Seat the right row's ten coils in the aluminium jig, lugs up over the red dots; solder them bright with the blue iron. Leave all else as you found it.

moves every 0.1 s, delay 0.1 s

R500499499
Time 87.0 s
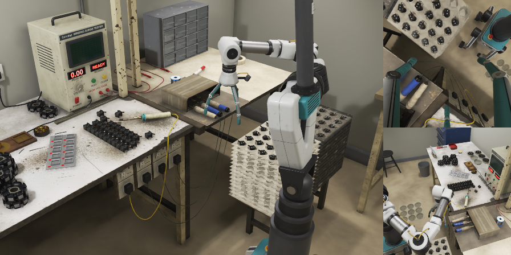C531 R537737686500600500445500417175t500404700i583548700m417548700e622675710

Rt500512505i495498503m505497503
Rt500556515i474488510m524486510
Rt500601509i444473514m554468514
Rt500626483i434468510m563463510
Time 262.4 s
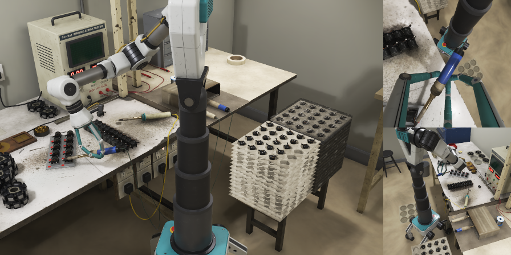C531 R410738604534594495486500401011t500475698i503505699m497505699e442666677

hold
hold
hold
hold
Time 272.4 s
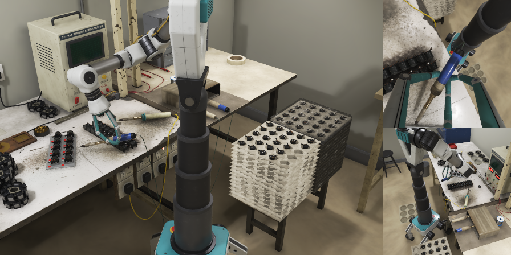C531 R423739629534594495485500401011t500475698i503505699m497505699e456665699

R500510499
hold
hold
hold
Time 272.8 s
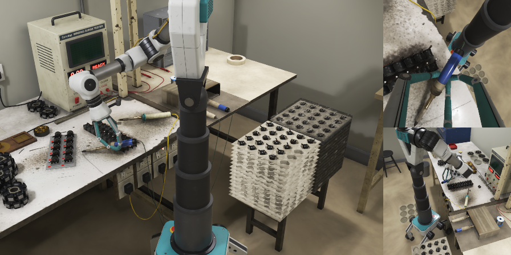C531 R423745629534594495485500401011t500475698i503505699m497505699e457666698

hold
hold
hold
hold
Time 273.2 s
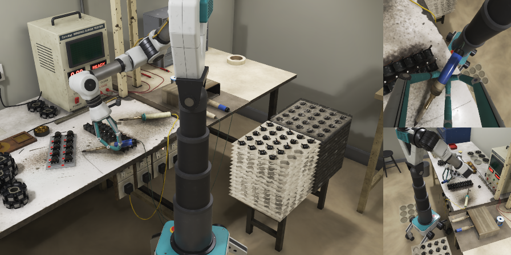C531 R422745629534594495486500401011t500475698i503505699m497505699e457666698

hold
R501497499
R501487499
R499476498
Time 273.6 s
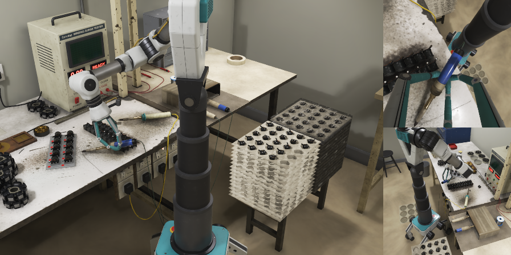C531 R423745629534594495486500401011t500475698i503505699m497505699e457666698

R491468491
R481467482
R471476473
R466486468
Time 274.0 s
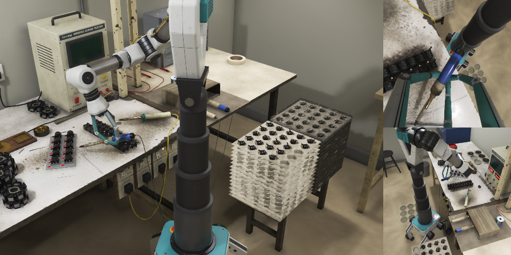C531 R420736627534594495485500401011t500475698i503505699m497505699e453664698

R470495471
R477498478
R487499487
hold
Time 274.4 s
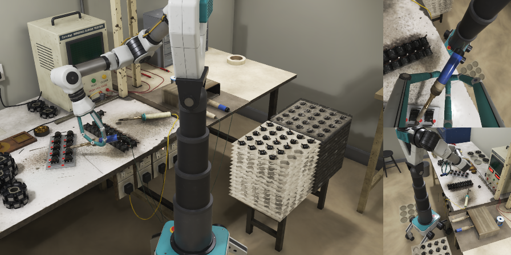C531 R409733617534594495486500401011t500475698i503505699m497505699e444663687

hold
hold
hold
hold
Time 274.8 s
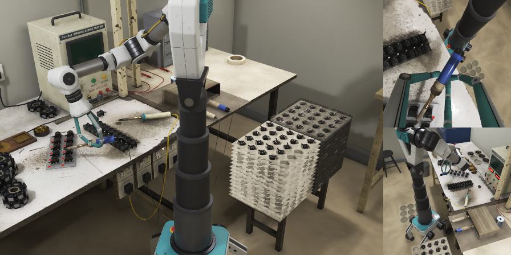C531 R408733616534594495486500401011t500475698i503505699m497505699e442663686

hold
hold
hold
hold
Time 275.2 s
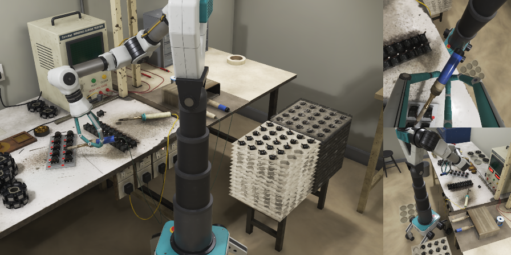C531 R408733616534594495486500401011t500475698i503505699m497505699e443663686

hold
R501505499
R501511499
R501513499
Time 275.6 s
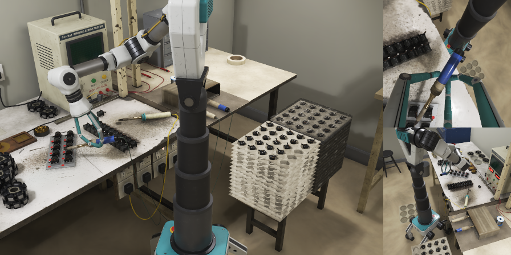C531 R408733616534594495485500401011t500475698i503505699m497505699e443663686

R501511499
hold
hold
hold
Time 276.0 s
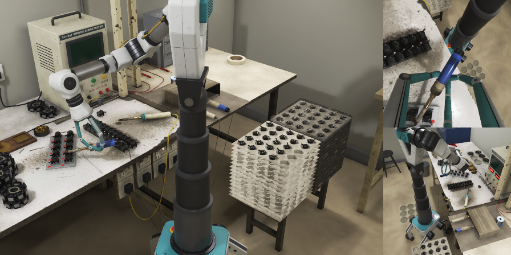C531 R408738616534594495485500401011t500475698i503505699m497505699e443664685

hold
hold
hold
hold
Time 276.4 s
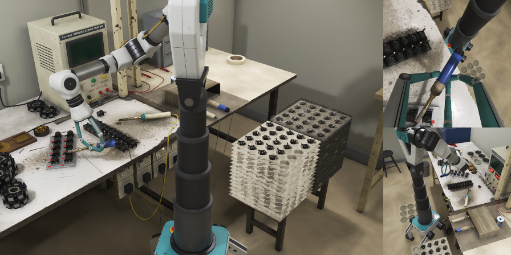C531 R408738616534594495486500401011t500475698i503505699m497505699e443664685

hold
hold
hold
hold
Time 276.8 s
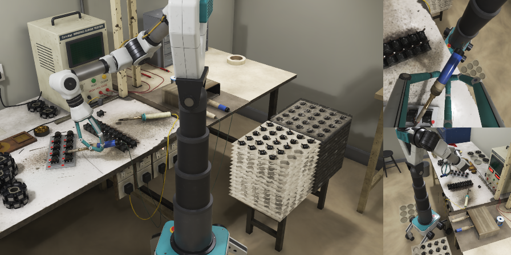C531 R408738616534594495486500401011t500475698i503505699m497505699e443664685

hold
hold
hold
hold
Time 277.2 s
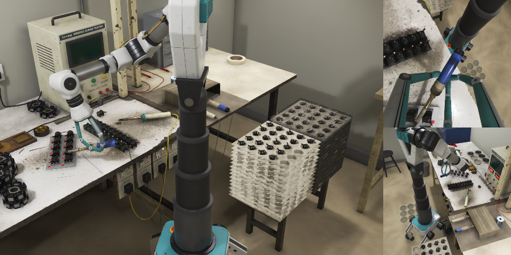C531 R408738616534594495486500401011t500475698i503505699m497505699e443664685

hold
hold
hold
hold
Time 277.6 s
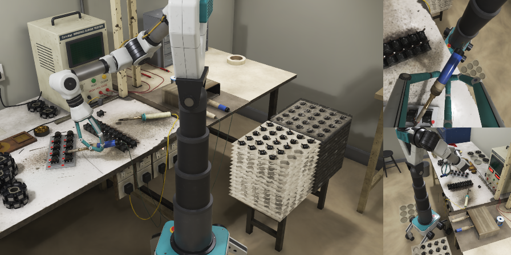C531 R408738616534594495486500401011t500475698i503505699m497505699e443664685

R501498499
R504490502
R509482506
R521482517
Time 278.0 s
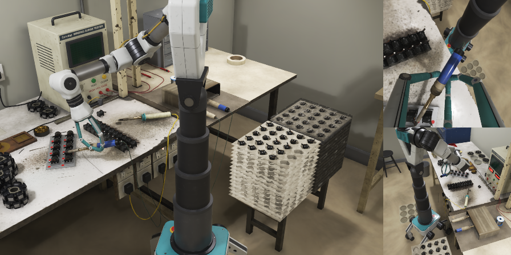C531 R408737616534594495486500401011t500475698i503505699m497505699e444664686

R532491527
R538505532
R535515528
R523524518
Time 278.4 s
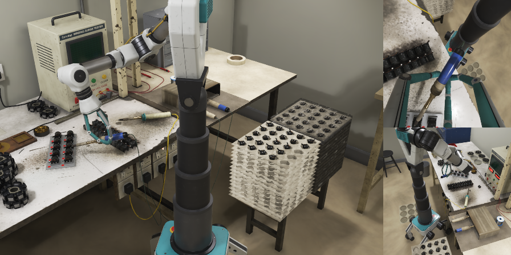C531 R417734624533594495485500401011t500475698i503505699m497505699e450664695

R511527508e516508504
R503523501
R500516498
R500508498
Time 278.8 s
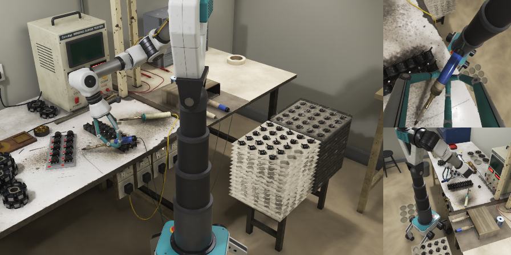C531 R423742629534594495486500401011t500475698i503505699m497505699e457666699

hold
hold
hold
hold
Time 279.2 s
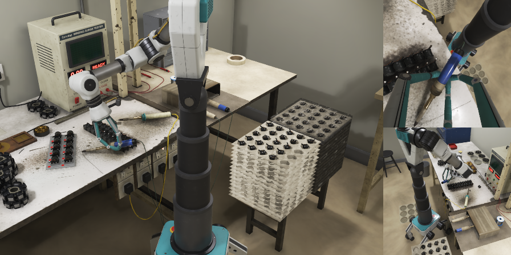C531 R423745629534594495485500401011t500475698i503505699m497505699e457667698

hold
hold
hold
hold
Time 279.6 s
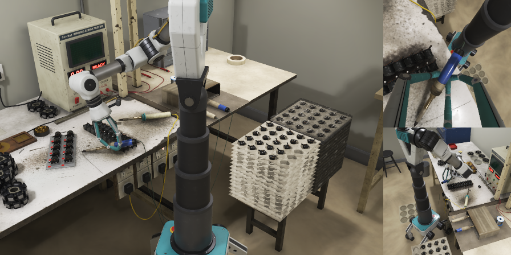C531 R422745629534594495486500401011t500475698i503505699m497505699e457667698

R501497499
R501487499
R499476498
R489468493
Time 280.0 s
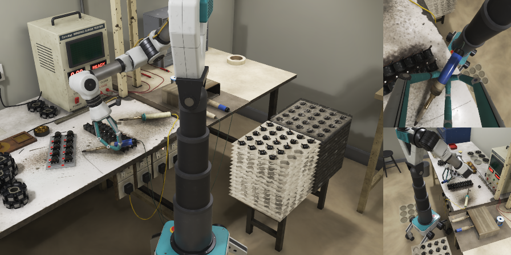C531 R423744629534594495486500401011t500475698i503505699m497505699e457666698

R477467486
R462476477
R452487472
R449495470
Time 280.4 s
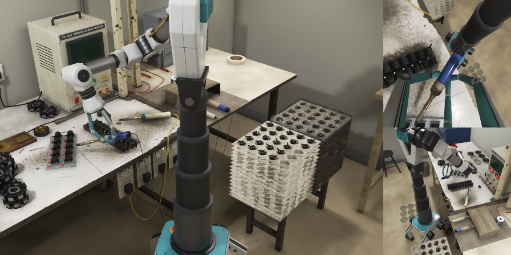C531 R416734625534594495485500401011t500475698i503505699m497505699e450664695

R452498471
R462499477
R473499483
R485499491
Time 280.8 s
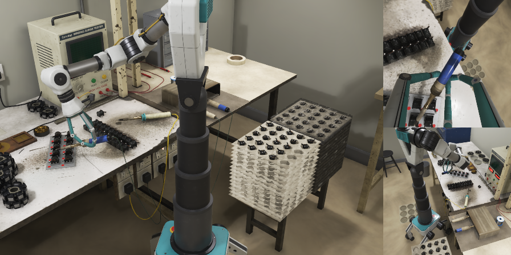C531 R399733616535594495486500401011t500475698i503505699m497505699e438660681

hold
hold
hold
hold
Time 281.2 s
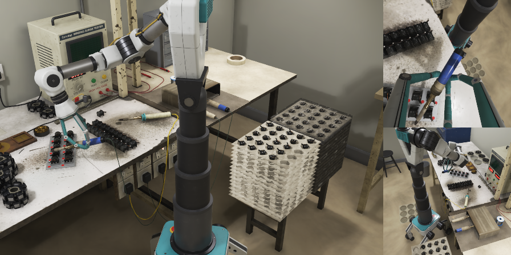C531 R395733614534594495486500401011t500475698i503505699m497505699e435659678

hold
hold
hold
hold
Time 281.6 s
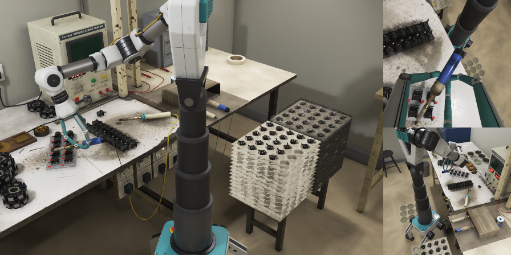C531 R395733614534594495486500401011t500475698i503505699m497505699e436659678

hold
hold
hold
hold
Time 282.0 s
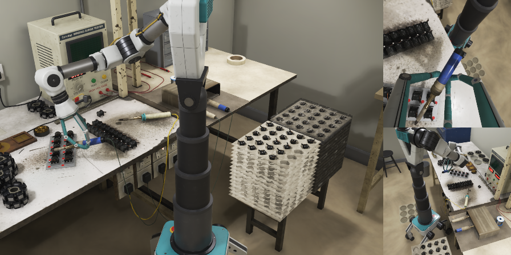C531 R395733614534594495486500401011t500475698i503505699m497505699e436659678

hold
hold
hold
hold
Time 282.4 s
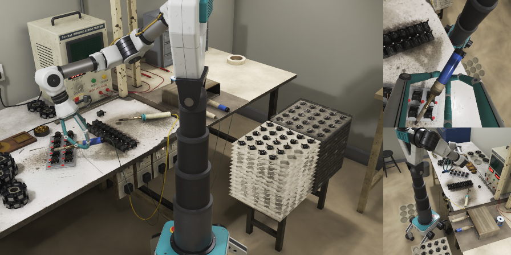C531 R395733614534594495485500401011t500475698i503505699m497505699e436659678

hold
hold
hold
hold
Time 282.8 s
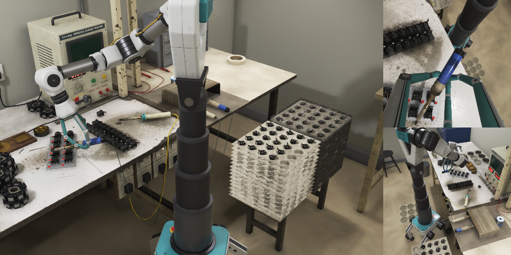C531 R395733614534594495485500401011t500475698i503505699m497505699e436659678

hold
hold
R500504498
R500510498
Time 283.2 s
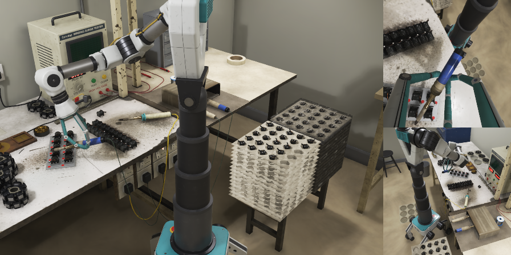C531 R395733614534594495486500401011t500475698i503505699m497505699e436659678

R501513498
R501511499
R501506499
hold
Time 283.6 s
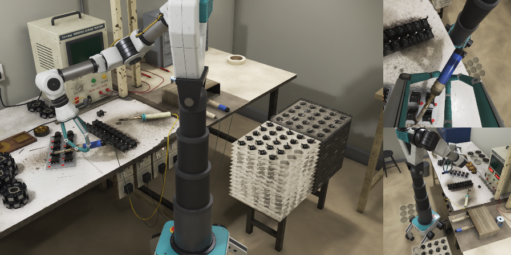C531 R395737613534594495485500401011t500475698i503505699m497505699e436660677

hold
hold
hold
hold
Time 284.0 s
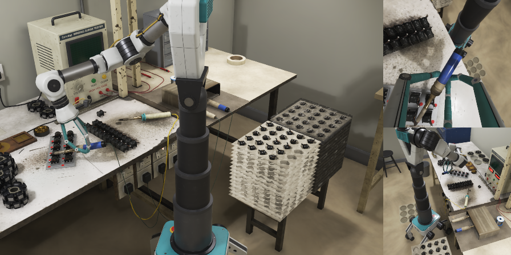C531 R395738613534594495486500401011t500475698i503505699m497505699e436660677

hold
hold
hold
hold
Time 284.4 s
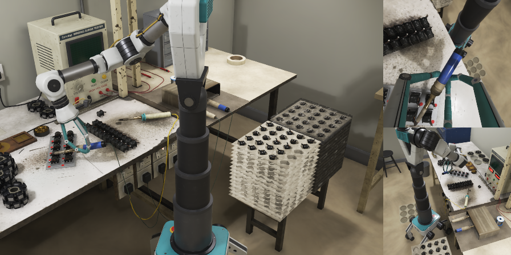C531 R395738613534594495486500401011t500475698i503505699m497505699e436660677

hold
hold
hold
hold
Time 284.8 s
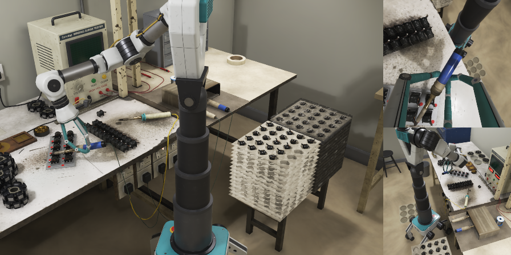C531 R395738613534594495486500401011t500475698i503505699m497505699e436660677

hold
hold
hold
hold
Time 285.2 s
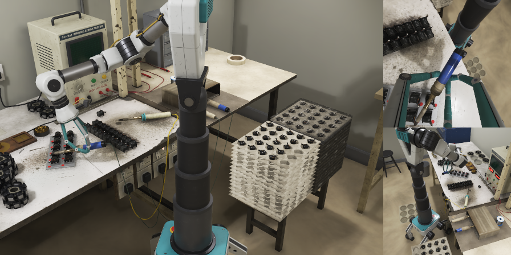C531 R395738613534594495485500401011t500475698i503505699m497505699e436660677

hold
R502497500
R505489501
R511482505
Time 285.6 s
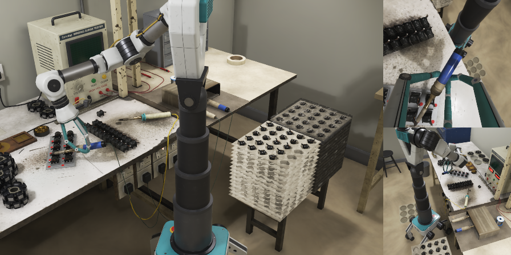C531 R395738614534594495486500401011t500475698i503505699m497505699e436660677

R525483512
R540490521
R552496528
R555499530
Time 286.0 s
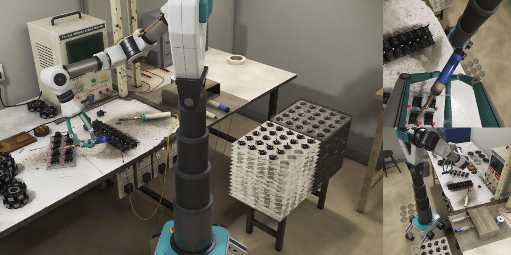C531 R402733617534594495485500401011t500475698i503505699m497505699e440661684

R551506527
R543515522
R528524513
R514528506
